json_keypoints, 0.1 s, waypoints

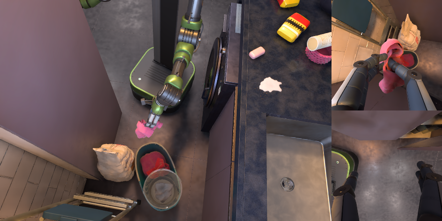R 339 -498 679, 14 -5 -99, 40 -91 11, 126, tips 0 -75 146, 12 74 147, -12 74 147. L 637 274 874, 62 -10 -78, -71 -49 -50, 0, tips 0 7 146, 12 -7 147, -12 -6 147. Camera 948 514 1920, -36 -18 -92, -49 87 2
{"right": {"points": [321.2, -491.8, 797.7, 309.4, -431.7, 671.3, 367.6, -564.8, 687.0], "thumb": [0.0, -74.8, 145.6], "index": [11.5, 73.6, 146.7], "middle": [-11.5, 73.6, 146.7]}, "left": {"points": [561.9, 286.7, 967.2, 629.6, 269.2, 869.1, 643.8, 279.1, 879.2], "thumb": [0.0, 7.4, 146.1], "index": [11.5, -6.6, 147.5], "middle": [-11.5, -6.2, 147.5]}}

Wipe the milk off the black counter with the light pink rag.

{"right": {"points": [320.9, -491.7, 798.2, 309.3, -431.7, 671.7, 367.5, -564.8, 687.6]}, "left": {"points": [526.7, 314.8, 996.0, 599.9, 305.5, 900.8, 611.3, 319.8, 910.4], "thumb": [0.0, -21.7, 127.7], "index": [11.5, 17.9, 134.6], "middle": [-11.5, 17.8, 134.0]}}
